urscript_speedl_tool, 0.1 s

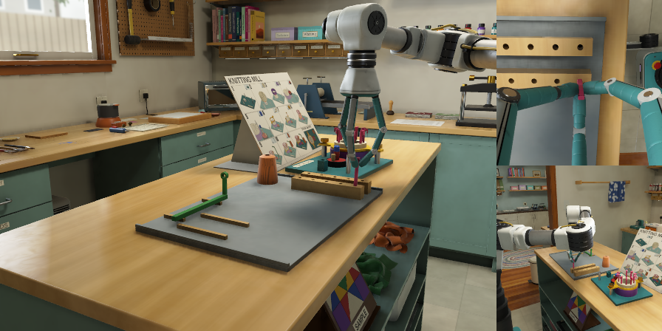R 238 220 979, 0 100 0, 47 0 -88, 3, tips 0 -6 199, 8 5 199, -8 5 199. Camera 311, 0 23 97, 100 1 0

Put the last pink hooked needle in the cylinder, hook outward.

speedl(in_tool([0.078, -0.082, -0.154, -0.01, -0.01, -1.24]), a=5)
rq_move(255)
set_thumb([0.000, 0.000, 0.000])
set_index([0.000, 0.000, 0.000])
set_middle([0.000, 0.000, 0.000])
